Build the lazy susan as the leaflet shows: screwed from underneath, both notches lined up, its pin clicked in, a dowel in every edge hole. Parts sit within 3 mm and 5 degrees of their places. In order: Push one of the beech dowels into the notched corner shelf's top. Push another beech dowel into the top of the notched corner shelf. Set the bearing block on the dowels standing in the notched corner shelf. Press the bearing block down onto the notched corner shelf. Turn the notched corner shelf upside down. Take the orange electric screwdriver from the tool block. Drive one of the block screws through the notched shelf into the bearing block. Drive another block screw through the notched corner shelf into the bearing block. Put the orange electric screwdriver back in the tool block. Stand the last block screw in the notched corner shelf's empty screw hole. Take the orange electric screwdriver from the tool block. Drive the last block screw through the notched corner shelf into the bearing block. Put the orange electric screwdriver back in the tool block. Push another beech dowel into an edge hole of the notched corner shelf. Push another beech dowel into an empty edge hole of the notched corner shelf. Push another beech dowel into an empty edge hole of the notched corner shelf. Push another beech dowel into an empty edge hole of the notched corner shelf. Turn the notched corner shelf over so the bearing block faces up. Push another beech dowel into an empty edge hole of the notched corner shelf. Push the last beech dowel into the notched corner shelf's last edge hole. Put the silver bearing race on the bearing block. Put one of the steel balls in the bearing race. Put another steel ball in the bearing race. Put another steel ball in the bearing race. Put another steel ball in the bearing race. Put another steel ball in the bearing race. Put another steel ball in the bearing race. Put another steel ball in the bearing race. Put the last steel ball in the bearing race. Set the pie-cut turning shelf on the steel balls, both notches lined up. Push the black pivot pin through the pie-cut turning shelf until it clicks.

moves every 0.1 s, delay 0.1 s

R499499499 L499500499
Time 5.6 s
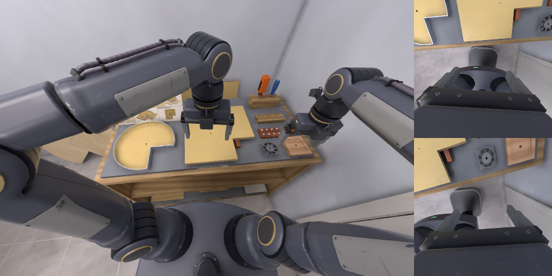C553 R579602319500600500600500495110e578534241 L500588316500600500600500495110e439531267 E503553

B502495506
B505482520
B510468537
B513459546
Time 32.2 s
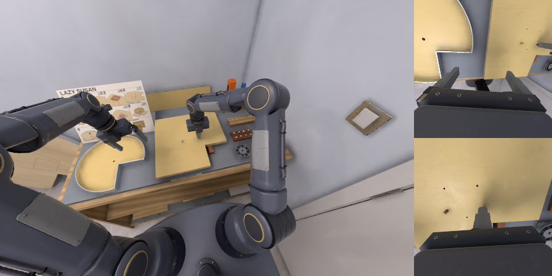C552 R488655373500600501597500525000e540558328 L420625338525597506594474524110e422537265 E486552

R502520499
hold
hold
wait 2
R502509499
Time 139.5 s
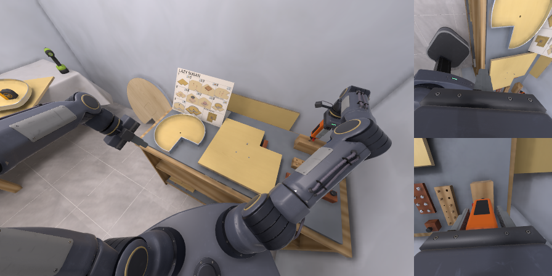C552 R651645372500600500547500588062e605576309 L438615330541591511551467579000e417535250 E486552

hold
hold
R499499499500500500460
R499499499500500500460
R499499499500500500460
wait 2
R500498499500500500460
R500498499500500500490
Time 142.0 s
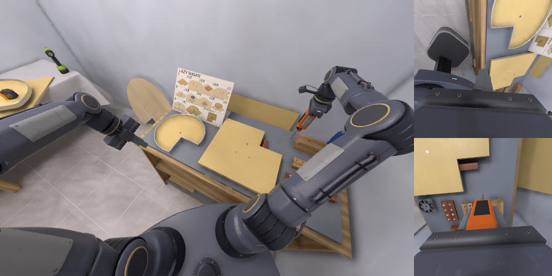C552 R617624372500600501547499588042e591553298 L438615330541591511551467579000e418535250 E486552

R436498498
R435498498
R436498498
R438501498
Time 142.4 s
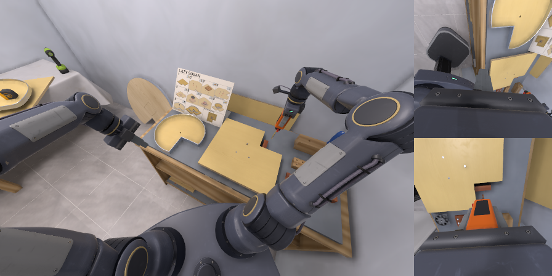C552 R589624372500600501547499588042e584546295 L438615330541591511551467579000e418535250 E486552

R442507498
R453512498
R467514498
R481510499
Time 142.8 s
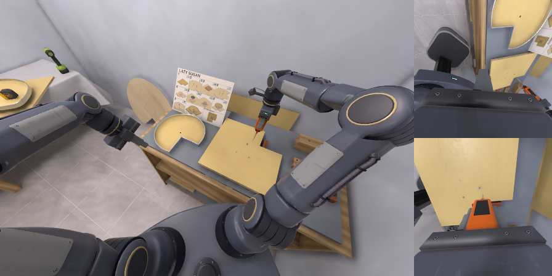C552 R565628371500600501547499588042e580545297 L438615330541591511551467579000e418535250 E486552

R492503499
hold
hold
hold
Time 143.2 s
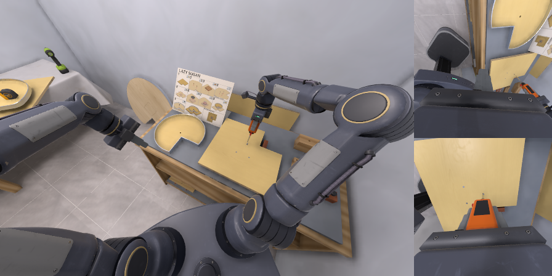C552 R560631371500600501547499588042e579546299 L438615330541591511551467579000e418535250 E486552

hold
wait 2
R502504499499500500500
R503508500
R503509500e505505505
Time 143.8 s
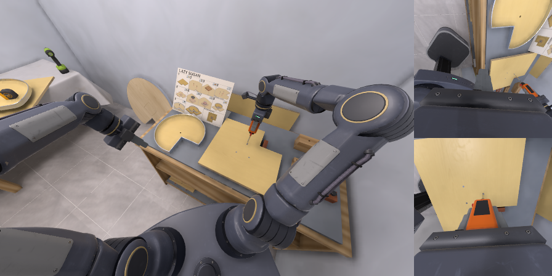C552 R561632371500600500547500588042e580546300 L438615330541591511551467579000e418535250 E486552

R501506499
R500503498
hold
hold
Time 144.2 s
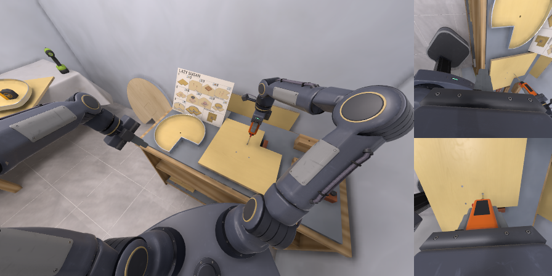C552 R561635371500600500547500588042e581547301 L438615330541591511551467579000e418535250 E486552

hold
hold
R500500499
R500503499
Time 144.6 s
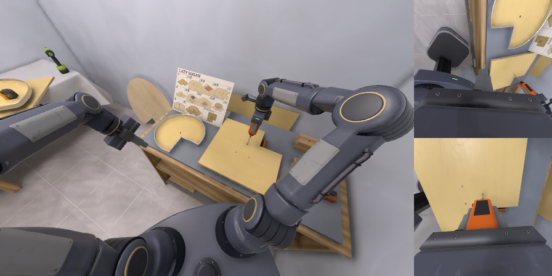C552 R561635371500600500547500588042e581547301 L438615330541591511551467579000e418535250 E486552

R500505499
R500506499
R501507499
R501507499
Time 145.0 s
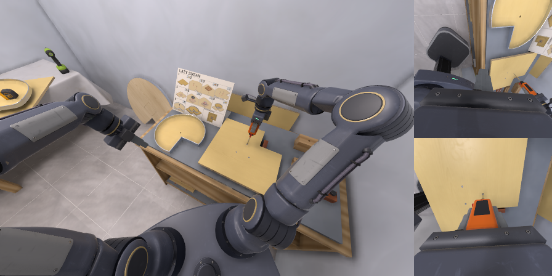C552 R561635372500600500546500589042e581548302 L438616330541591511551467579000e418535250 E486552

hold
hold
R501507499
hold
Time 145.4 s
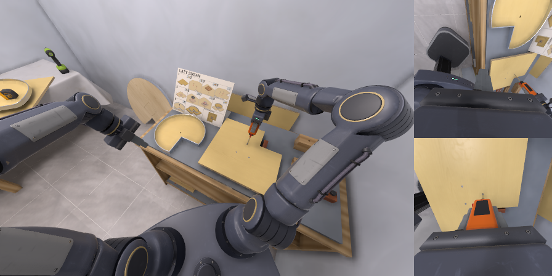C552 R561635372500600499546500589042e581548302 L438616330541591511551467579000e418535250 E486552

R500507499
R500507499
hold
R501507499
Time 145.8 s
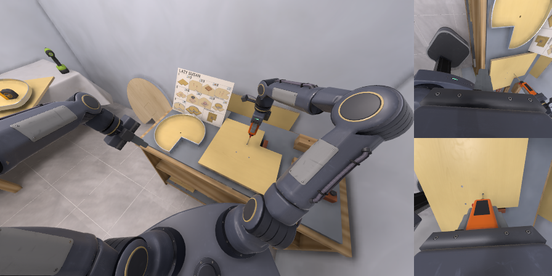C552 R561635372500600499546500589042e581548302 L438616330541591511551467579000e418535250 E486552

hold
R501507499
hold
hold
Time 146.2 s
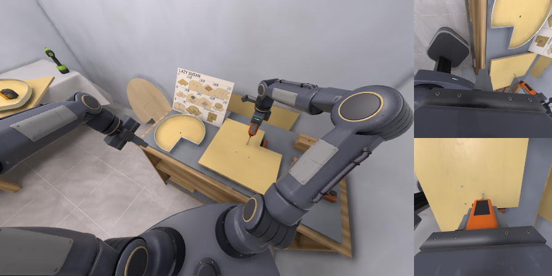C552 R561636372500600499546501589042e581548302 L438615330541591511551467579000e418535250 E486552

R500507499
hold
R501507499
R501507499
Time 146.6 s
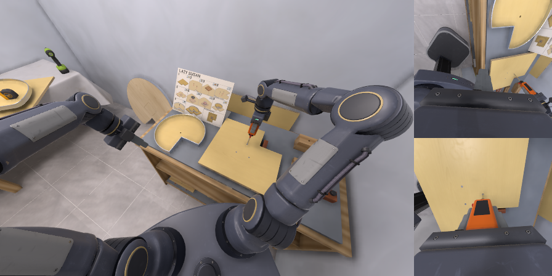C552 R561636372500600499546500589042e581548302 L438615330541591511551467579000e418535250 E486552

hold
hold
R501507499
hold
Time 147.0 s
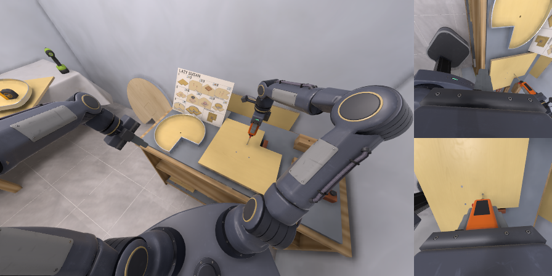C552 R561636372500600499546501589042e581548302 L438615330541591511551467579000e418535250 E486552

R501507499
hold
R500507499
hold
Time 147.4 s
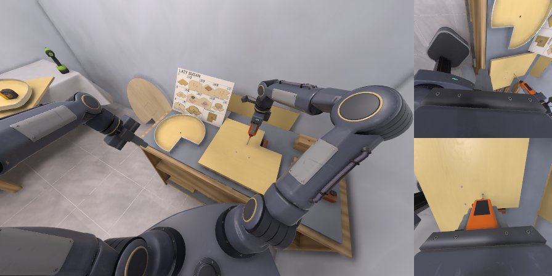C552 R561636372500600499546501589042e581548303 L438615330541591511551467579000e418535250 E486552

R501507499
R501507499
hold
hold
